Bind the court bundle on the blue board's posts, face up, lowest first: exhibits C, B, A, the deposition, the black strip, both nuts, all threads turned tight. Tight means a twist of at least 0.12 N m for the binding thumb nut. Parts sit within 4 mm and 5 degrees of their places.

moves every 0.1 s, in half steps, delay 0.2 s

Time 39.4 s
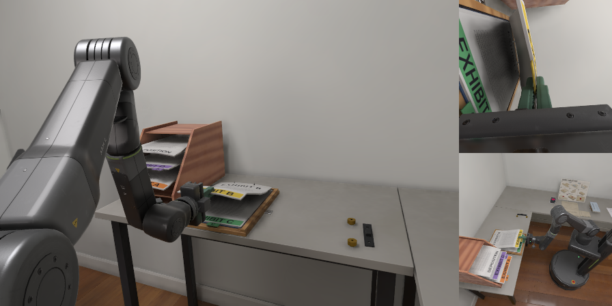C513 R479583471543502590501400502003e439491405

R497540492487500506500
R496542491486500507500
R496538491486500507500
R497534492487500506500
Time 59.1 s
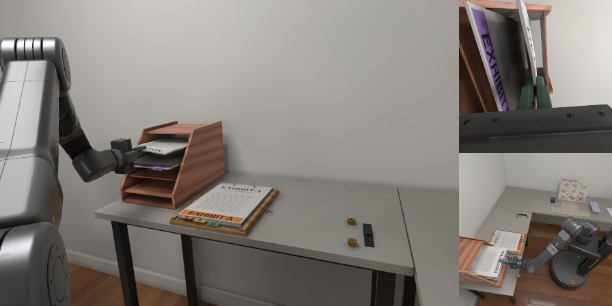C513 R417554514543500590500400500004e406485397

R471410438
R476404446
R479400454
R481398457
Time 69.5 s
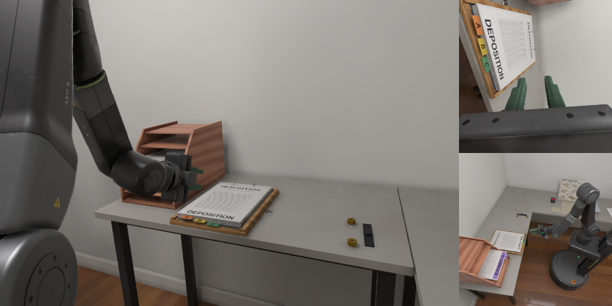C513 R474564444541534585515406531029e436455369

R502500499
R505504504496500498500
R514510510491496494500
R523520516484492491500
R534530523478490488500
R547536527471486486500
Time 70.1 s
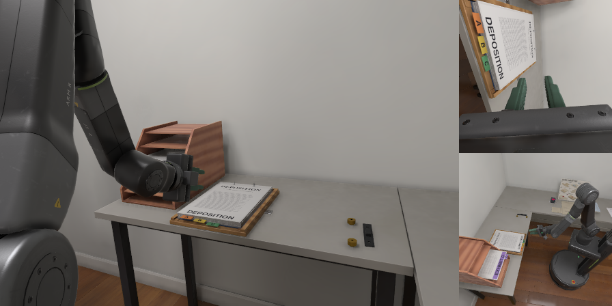C513 R476566446540537584511407536029e438456371

R559540528466480482500
R573546523462476479500
R586550517458474477500
R598550507456470477500
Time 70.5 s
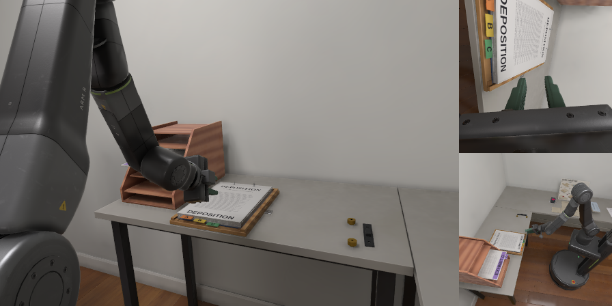C513 R487575452536551578494418556029e448460375

R611550494451464477500
R622550477450460478500
R628546458451458480500
R634542438450458483500
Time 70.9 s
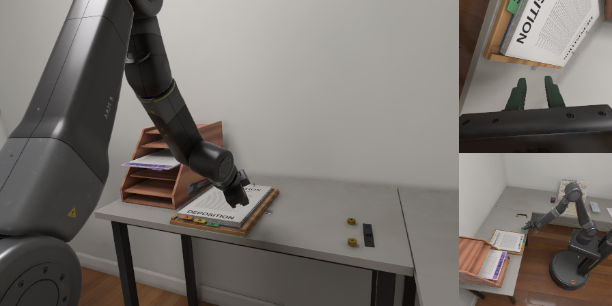C513 R509586453528571565465445576029e464466378

R636536419451456487500
R633530404451456492500
R626524390453458495500
R614518383457460500500
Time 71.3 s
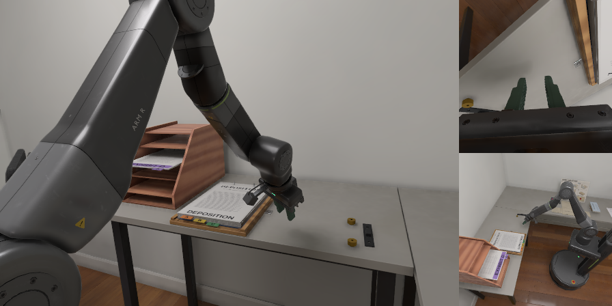C513 R535595442521587546438475575029e478471377

R601510380462462504500
R587504382466466506500
R573502389471472507500
R556498403477478508500
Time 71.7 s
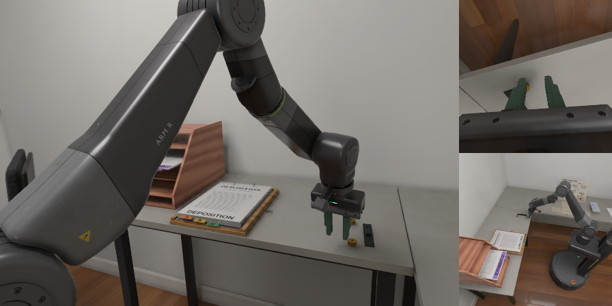C513 R561599417510597521417497556029e496478371

R541496420481482508500
R530494440486488504500
R516496463491492504500
R505498482
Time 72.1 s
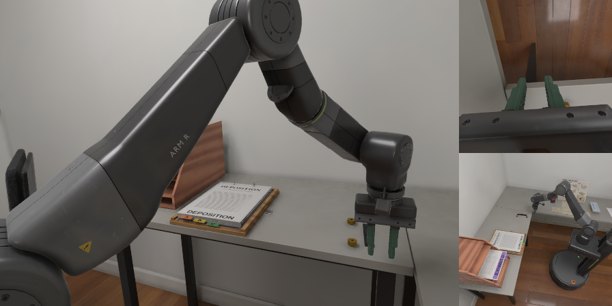C513 R576599394501600503408500539029e507484363

hold
hold
hold
hold
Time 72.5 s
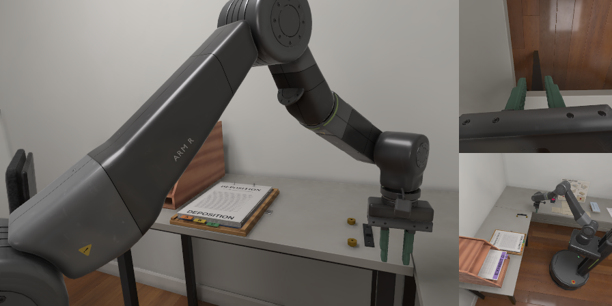C513 R577599390500600500407500537029e508484363

hold
R496498501
hold
R496498501
hold
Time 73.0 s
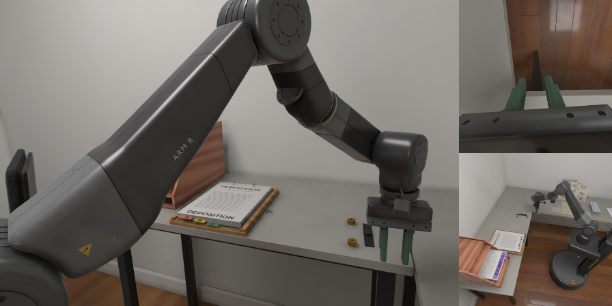C513 R577598391500600500407500537029e508484363

hold
B501501500
B508505500
B520512500
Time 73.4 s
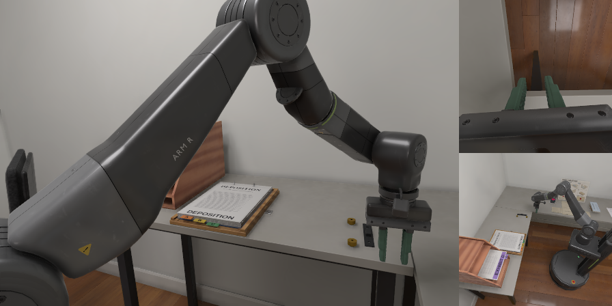C513 R577598391500600500407500537029e508484363

B533519500
R499500506 B543524500
B549528500
B550529500
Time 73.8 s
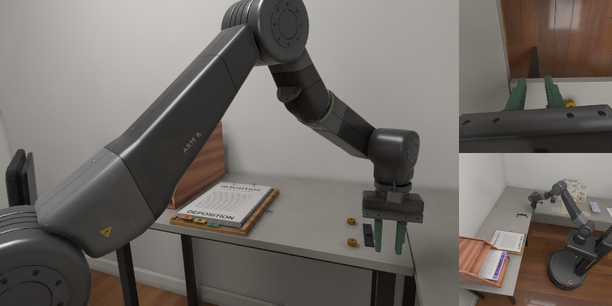C513 R580598405500600500407500537029e511484378

B547528500
B541524500
B532519500
B520512500
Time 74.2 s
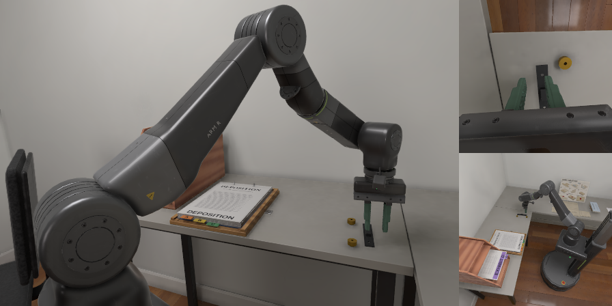C513 R585599429500600500407500537029e516484401

B508504500
hold
hold
hold
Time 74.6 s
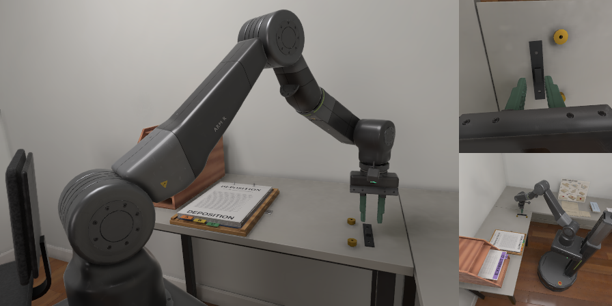C513 R586598435500600500407500537029e517484407

hold
hold
hold
R498502501
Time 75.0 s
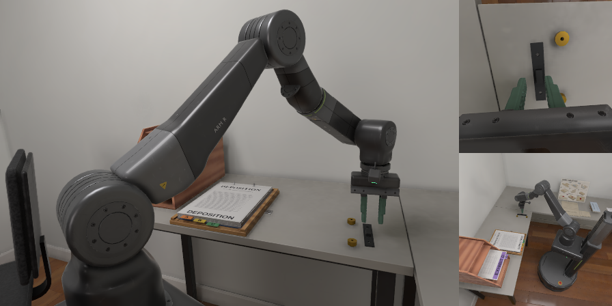C513 R587598434500600500407500537029e518484407

R496518508
R493536514
R493542512
R495536503
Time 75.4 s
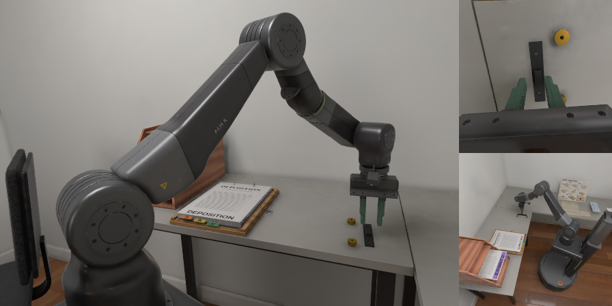C513 R586601436500600500407500537029e518485407

R497520499
hold
hold
R499498498500500500471
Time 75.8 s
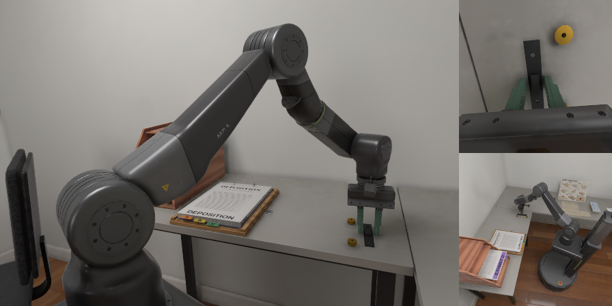C513 R586608437500600500407500537029e520489410

hold
hold
hold
hold
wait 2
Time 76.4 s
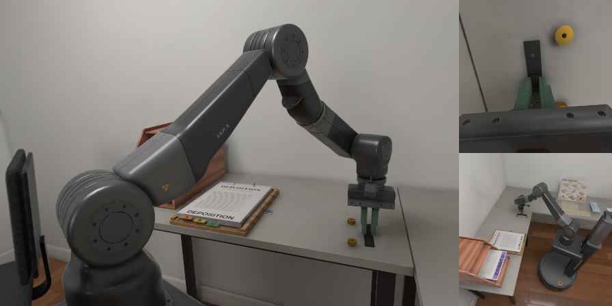C513 R586608437500600500407500537011e520490410

hold
hold
hold
R499498498
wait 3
R492474503500498500500
R487448509500494500500
R474428522502488499500
R461424535500482500500
R442446550500472500500
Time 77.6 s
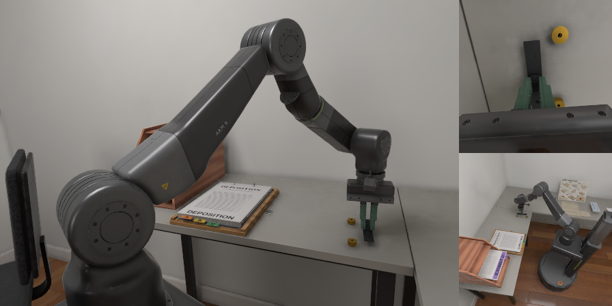C513 R584601438500600500406500534011e516483409

R427474563500464500500
R419492570500462500500
R421498572500462500500
R421500572500460500500
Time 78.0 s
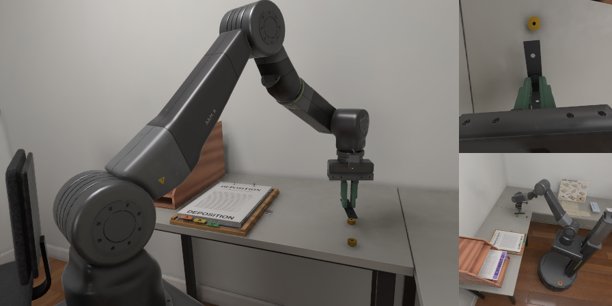C513 R573592448500600500401500516011e507478412

R421498572500460500500
R419498570500460500500
R421500569500460500500
R421500569501462502500
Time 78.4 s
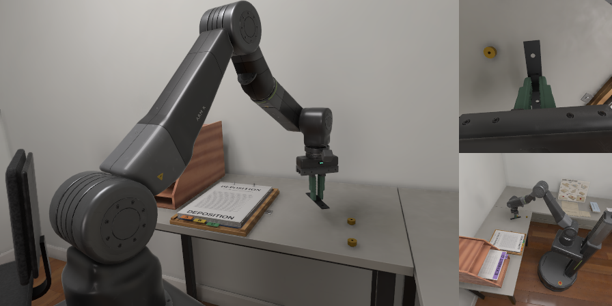C513 R554591466500600500402500482011e495476421

R419500570501462502500
R419498570500460500500
R419498570500460500500
R421498569501462502500
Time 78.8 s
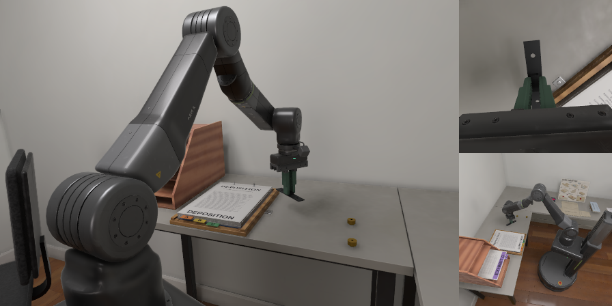C513 R536592482500600500411500454011e485477429

R421500569501462502500
R422500571502460499500
R422500571502460499500
R427500570501462502500
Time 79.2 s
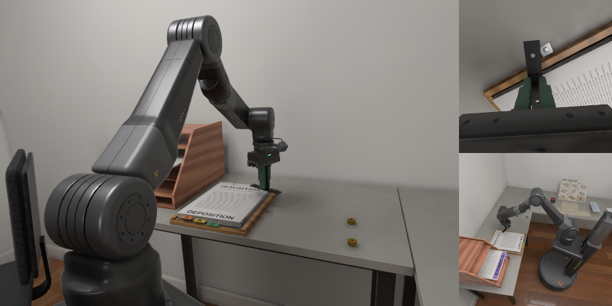C513 R521592495500600499426500433011e478479434

R437504568501466502500
R454506554500472500500
R469506537500482500500
R485502517501492502500
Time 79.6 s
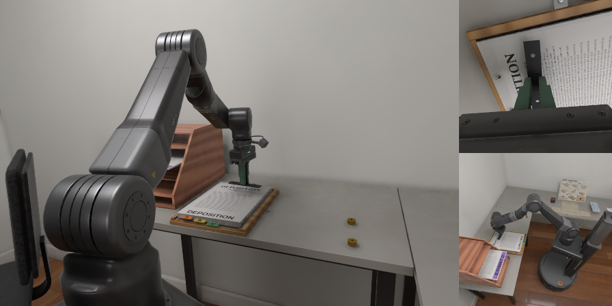C513 R505592511500600500449500414011e469484442

hold
R502496499
R502496499502500499500
R501498497
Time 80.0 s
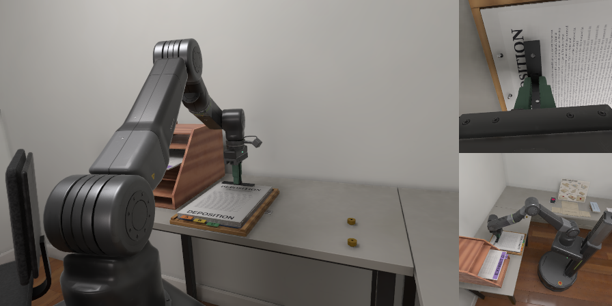C513 R501594517500600500456500410011e467488444

hold
R503498501
R511500519
R520502537
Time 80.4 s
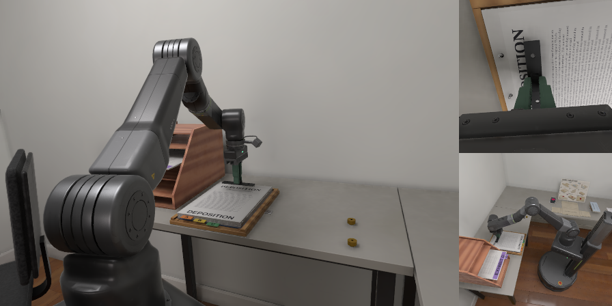C513 R501593517500600500456500410011e467488444

R526506550
R527508552
R518514534
R508520512
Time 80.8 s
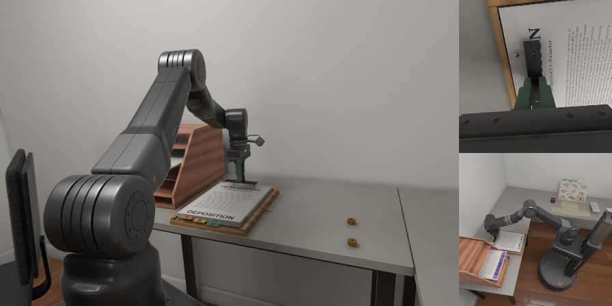C513 R505594524500600500456500410011e469495449

R501520502
R499516498
R499508498
hold
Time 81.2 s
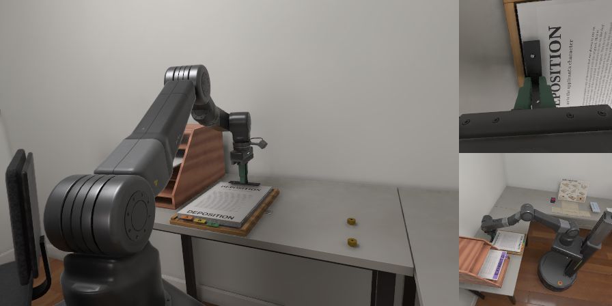C513 R507599529500600500456500410011e470503452

hold
hold
hold
R502500496
hold
hold
hold
R502500496500500500513
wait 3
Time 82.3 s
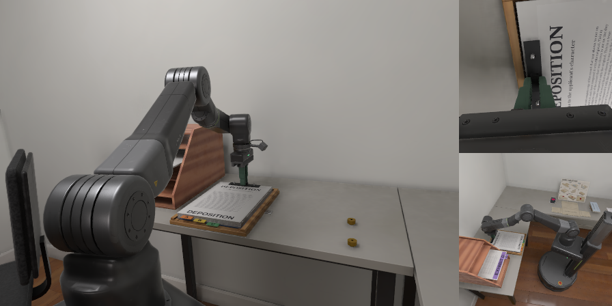C513 R507600529500600500456500410011e471504452

hold
hold
R498484497
R499460496
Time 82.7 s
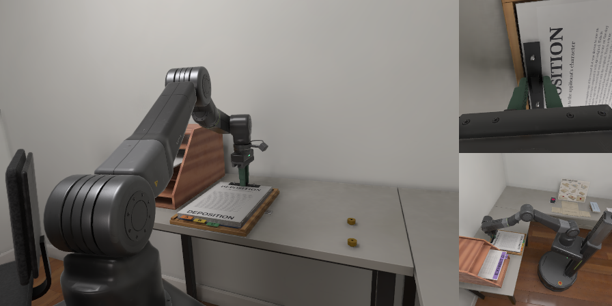C513 R508600529500600500456500410024e471504452

R517450482500498500516
R544460454
R566478432500496500500
R573488425
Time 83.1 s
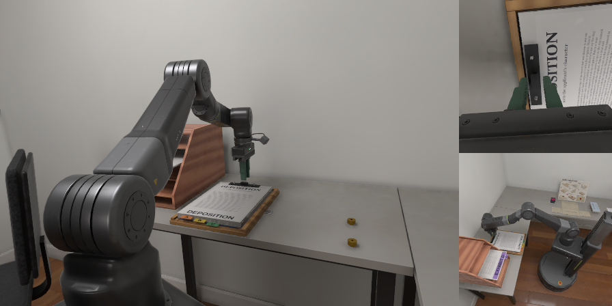C513 R512592525500600500457500410024e473497449

R573496422500496500500
R575498421500496500500
R575498421500496500500
R575498421500496500500
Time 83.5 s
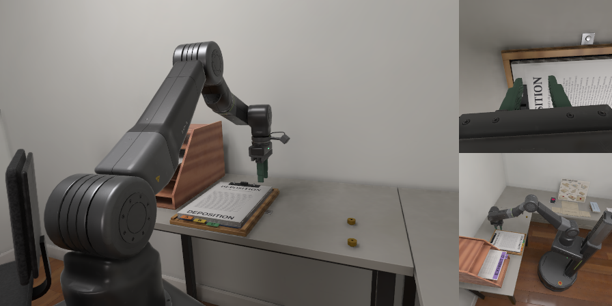C513 R528591508500600500460500408040e481489440

R575498421500494500500
R575500421
R575506421499496498500
R574510424499496498500
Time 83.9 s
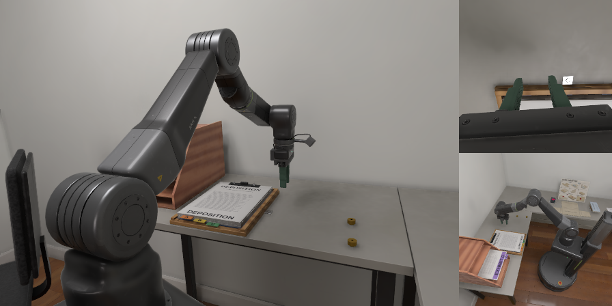C513 R545591491500600501463500407040e491485432

R574512424500496500500
R574512424500496500500
R573512422500496500500
R572514424499496498500
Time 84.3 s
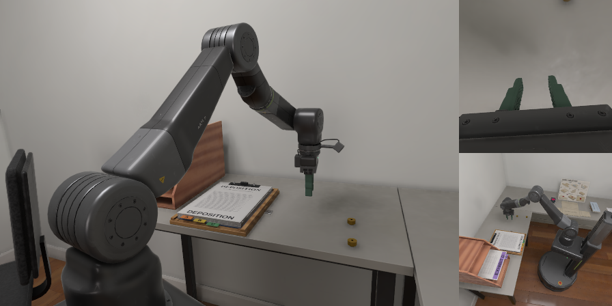C513 R559594477500600500466500406040e498484427

R572514424499494498500
R569512427
R560510439500498500500
R542508455500498500500
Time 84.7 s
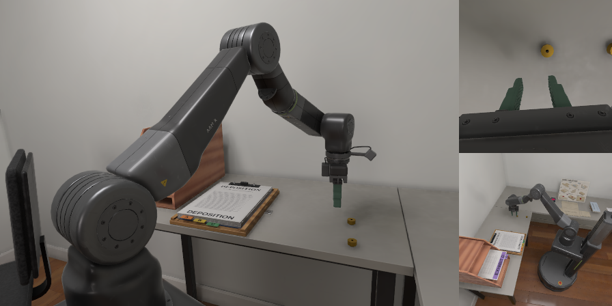C513 R575597460500600500469500405040e508486420

R524504472
hold
R501498497
hold
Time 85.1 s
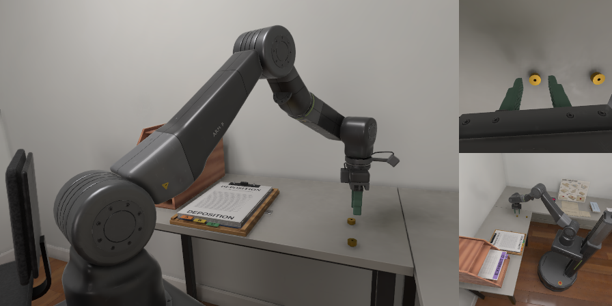C513 R584598452500600500470500405040e515489415

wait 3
R497498502
hold
hold
R497498499
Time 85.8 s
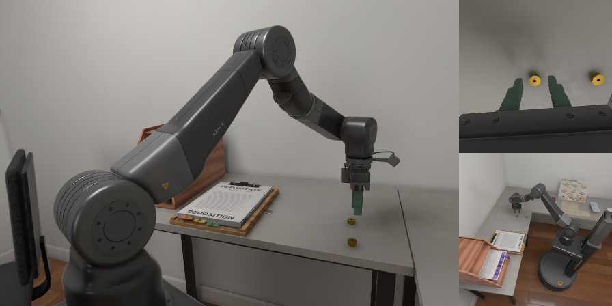C513 R584598452500600500470500405040e515489416

hold
R496502501
R488518503
R481536508
R484542506
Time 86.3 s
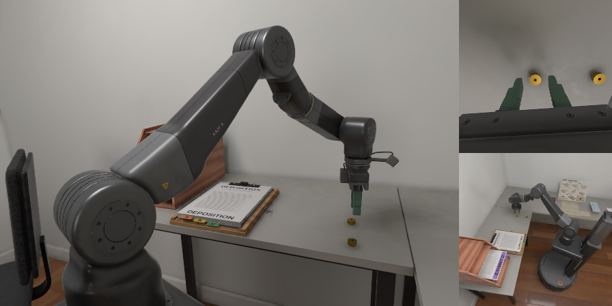C513 R583600453500600500470500405040e515489416

R494536502
R497520499
hold
hold
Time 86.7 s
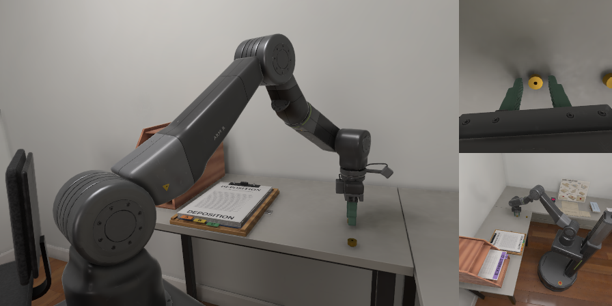C513 R581608454500600500470500405040e516492418

R500496500500498500479
R500498500
hold
hold
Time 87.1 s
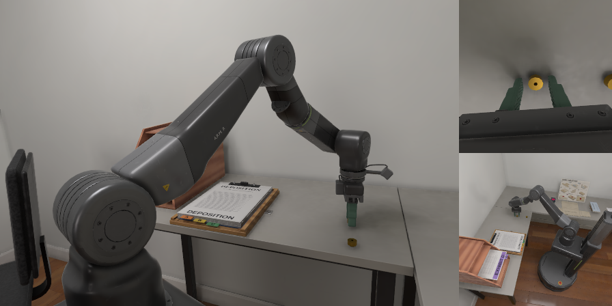C513 R581608454500600500471500404036e516493418

hold
R497498499502500499495
hold
R499498498
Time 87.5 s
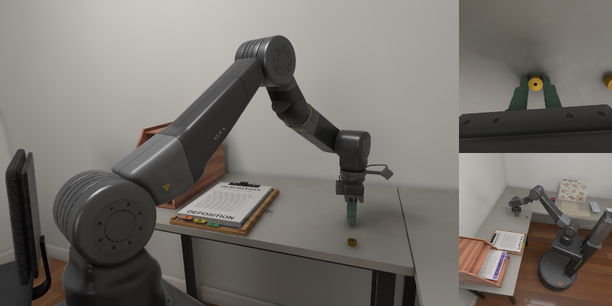C513 R581608454500600500471500404022e516493418

hold
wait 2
R493474504500498500500
R487450509500496500500
R474430519500490500500
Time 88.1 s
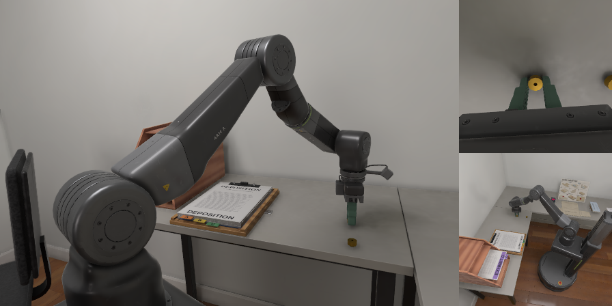C513 R581607454500600500471500404022e515492418

R462426533498482501500
R444446549498472501500
R428474562500466500500
R423492568500462500500
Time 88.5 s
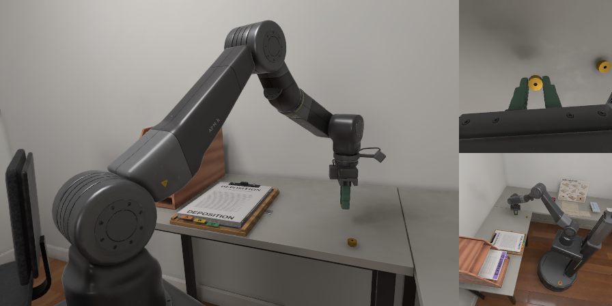C513 R576595458500600500479500402022e510485418

R421498569500462500500
R421500569500462500500
R421498569502462499500
R421498569503462501500
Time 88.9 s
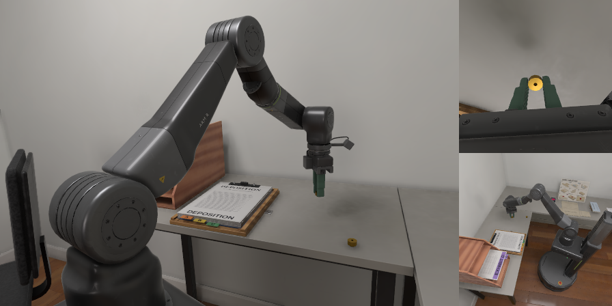C513 R558592475500600499510499400022e497482426

R421498569501462502500
R423500568500462500500
R423500568500462500500
R423498568500462500500
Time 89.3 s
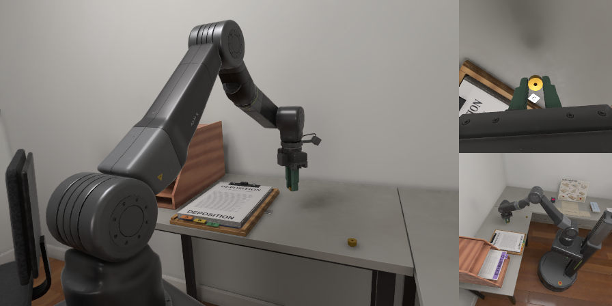C513 R543592488500600500535500406022e490482431

R423500568500462500500
R421500569501462502500
R423500568501462502500
R423500568500462500500
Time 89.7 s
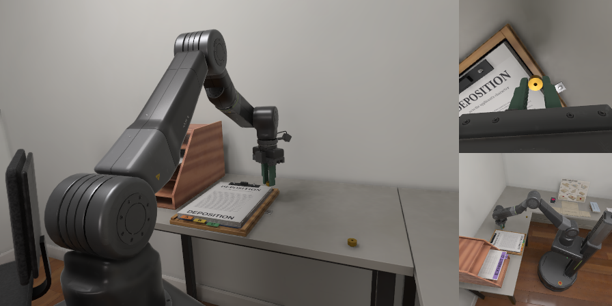C513 R526592504501600499560499420022e480485438

R422502566500462500500
R425506564501464502500
R432506560503466501500
R446504545503472501500
